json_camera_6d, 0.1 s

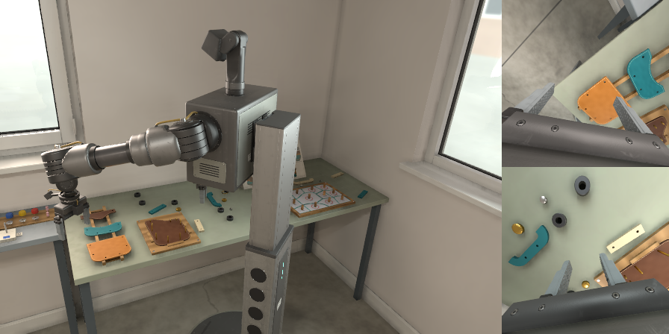R -224 144 1800, -5 91 41, -5 41 -91, 52. L -667 234 1451, -5 91 41, 39 -36 85, 110. Base. Camera 970, 5 -91 -41
{"right": {"position": [-0.224, 0.144, 1.800], "rotation": [0.997, 0.067, -0.023, -0.048, 0.407, -0.912], "gripper": 0.052}, "left": {"position": [-0.667, 0.234, 1.451], "rotation": [-0.918, -0.203, 0.341, 0.394, -0.356, 0.848], "gripper": 0.110}, "base": [0.000, 0.000, 0.000]}

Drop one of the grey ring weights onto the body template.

{"right": {"position": [-0.296, 0.139, 1.808], "rotation": [0.998, 0.034, 0.049, 0.031, 0.411, -0.911], "gripper": 0.052}, "left": {"position": [-0.667, 0.234, 1.451], "rotation": [-0.918, -0.203, 0.341, 0.393, -0.356, 0.848], "gripper": 0.110}, "base": [0.000, 0.000, 0.000]}
